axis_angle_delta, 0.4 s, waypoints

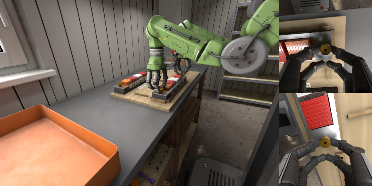R 381 -163 928, 0 0 -100, 97 -23 0, 18, tips 19 -17 146, 18 17 146, -18 6 142, -18 -6 142. L 406 143 926, 0 0 -100, 12 99 0, 19, tips 19 17 147, 18 -18 147, -18 -8 144, -18 10 144. Base. Camera 156 652 1152, 52 -75 -40, -83 -55 -6

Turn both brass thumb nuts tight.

right position: 0.2 -0.1 0.0; rotation: 0.00 0.01 1.00 5.2; gripper: 2.0; thumb: 0.0 -0.1 0.0; index: 0.0 0.1 0.0; middle: 0.0 0.1 0.0; ring: 0.0 -0.1 0.0
left position: 0.0 0.2 0.0; rotation: 0.00 0.02 1.00 5.3; gripper: 2.2; thumb: 0.0 0.2 0.0; index: 0.0 -0.1 0.0; middle: 0.0 -0.2 0.1; ring: 0.0 0.2 0.1
base: 0.0 0.0 0.0
